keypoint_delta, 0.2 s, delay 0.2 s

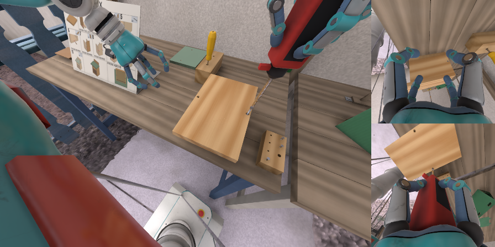R 158 77 198, -2 100 2, 99 2 -14, 34, tips 0 -25 122, 22 0 122, 0 23 122, -25 0 122. L -95 230 333, 51 86 2, -27 14 95, 70, tips 0 42 123, 42 0 123, 0 -42 123, -42 0 123. Base. Head 35 55. Camera 1226, 0 82 57, 100 0 0

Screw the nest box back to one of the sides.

R500509499514500499485499503t500539470i453501450m500453450r550501449 L500500500501499495499501504t500500500i501500500m500500500r500500500 B500500500
